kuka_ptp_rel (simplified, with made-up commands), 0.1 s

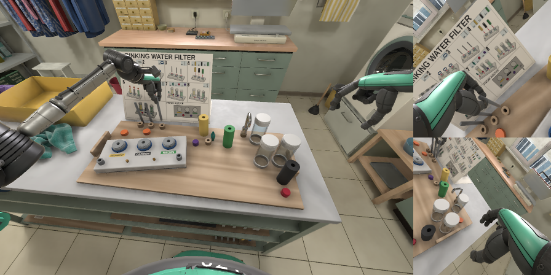R joints 74 83 -60 110 95 -63 -5, 472 -326 1122, 2 1 -100, 86 51 2, 68, tips 15 5 124, 24 89 125, 6 89 125, -10 40 66, -22 39 60. L joints 62 45 -50 76 58 -64 12, 637 289 1010, 0 0 -100, -98 18 0, 0, tips 14 -37 124, 16 -56 126, 6 -44 67, -10 -40 59, -21 -40 53. Torso joints 334. Base. Head 7 45. Camera 100 10 1390, 67 9 -74, 12 -99 -1

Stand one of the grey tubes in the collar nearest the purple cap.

; hold
